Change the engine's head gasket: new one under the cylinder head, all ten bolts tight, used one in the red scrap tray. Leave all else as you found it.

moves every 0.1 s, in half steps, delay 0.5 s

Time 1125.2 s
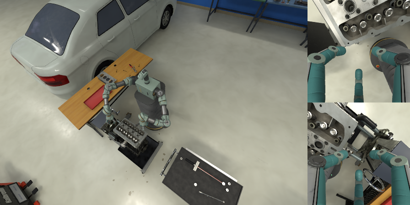C559 R330875406491598484413500549052t500466647i529517646m471517646e335799484 L432881387492598484412501548062t500539646i534481647m466480647e501846384

R506498497 B507547474
B505535481
B503518490
hold
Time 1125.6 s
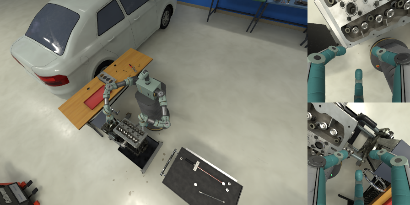C559 R331875406491598484414501551052t500466647i529517646m471517646e339799483 L432880384492598484414501551062t500539646i534481647m466480647e503847377

hold
R497498508500500498500
R508496497
hold
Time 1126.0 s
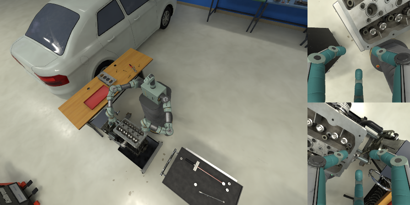C559 R340875399489598486418499557052t500466647i529517646m471517646e351799478 L439881370490598486417500556062t500539646i534481647m466480647e506846361

hold
hold
hold
hold
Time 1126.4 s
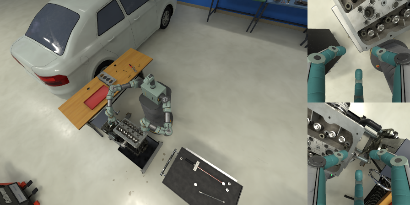C559 R337875401490598485418500558052t500466647i529517646m471517646e351799478 L436880372491598485418501557062t500539646i534481647m466480647e505846360

hold
hold
R500522498 L500522498
R498546496 L499544494
